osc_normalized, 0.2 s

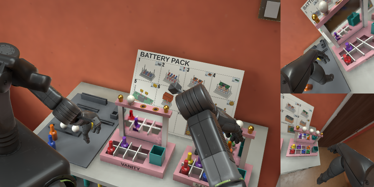R 459 -292 342, -1 0 -100, 96 -26 -1, 96, tips 15 -12 123, 21 106 124, 4 106 125, -13 107 122, -28 104 102. L 404 196 102, 1 0 -100, -94 -33 -1, 45, tips 15 -17 125, 24 -77 126, 6 -76 126, -10 -40 66, -22 -39 60. Camera -201 -626 1039, 59 55 -59, 68 -73 -1

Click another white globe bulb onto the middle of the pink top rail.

[-0.001, 0.003, 0.001, 0.000, 0.000, 0.000, -1.00, 0.000, 0.000, 0.000, 0.000, 0.000, 0.000, 0.000, 0.000, 0.000, 0.000, 0.000, 0.000, 0.000, 0.000, 0.000, -0.029, 0.273, 0.002, -0.002, -0.004, -0.021, 0.06, 0.000, 0.000, 0.000, 0.000, 0.000, 0.000, 0.000, 0.000, 0.000, 0.000, 0.000, 0.000, 0.000, 0.000, 0.000]
